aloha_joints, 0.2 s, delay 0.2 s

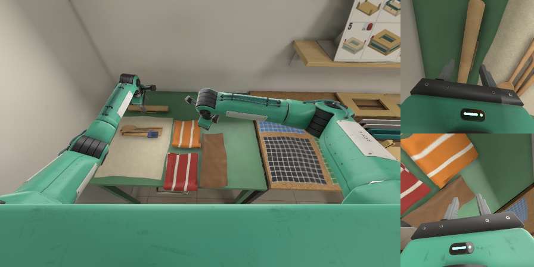R joints 68 22 -87 101 51 -90 13, 583 -40 933, 30 -8 -95, 86 -40 31, 44. L joints 48 20 -28 53 31 -78 -83, 793 329 849, 27 -1 -96, -96 3 -27, 62. Torso joints 725. Base. Head 0 55. Camera 128 1 1505, 57 0 -82, 0 -100 0
[0.840, 0.341, -0.482, 0.930, 0.542, -1.365, -1.445, 0.56, 1.194, 0.386, -1.514, 1.761, 0.889, -1.571, 0.227, 0.40, 0.725, 0.000, 0.000, 0.000, 0.000, 0.961]

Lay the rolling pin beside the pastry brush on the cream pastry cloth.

[0.841, 0.278, -0.520, 0.955, 0.515, -1.382, -1.407, 0.56, 1.194, 0.387, -1.514, 1.760, 0.889, -1.570, 0.226, 0.40, 0.725, 0.011, 0.022, 0.038, 0.000, 0.961]
